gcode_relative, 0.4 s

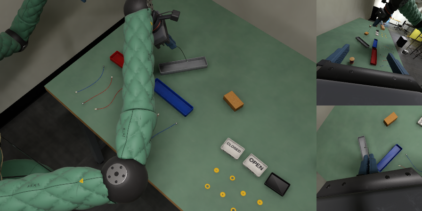R 850 140 206, 50 -4 -86, -8 -100 0, 4. L 632 456 219, 62 -76 -20, -77 -64 5, 110. Camera 623 -620 1159, 11 49 -87, 97 -24 -1

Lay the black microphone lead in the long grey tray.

T1 G91 G1 X67.8 Y21.7 Z-4.6 A-0.5 B-0.5 C0.5 S0.0
T2 G91 G1 X0.0 Y0.1 Z0.0
